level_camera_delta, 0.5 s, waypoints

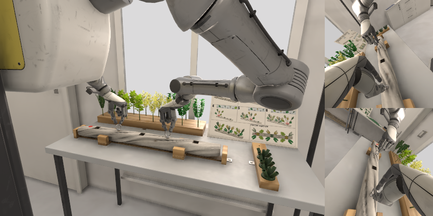R 25 327 806, 1 100 0, -78 1 62, 2, tips 16 37 134, 17 64 135, 7 47 80, -11 43 71. L -221 324 896, -2 100 -1, -100 -2 8, 1, tips 16 -38 134, 17 -63 135, 7 -47 80, -11 -44 71. Base. Camera 397, 0 27 96, 100 0 0

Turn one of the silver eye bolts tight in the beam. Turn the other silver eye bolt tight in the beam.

R500498500500386501501t500500500i500500500m500500500r500500500 L501501499502386499501t500500500i500500500m500500499r500500500 B500500500
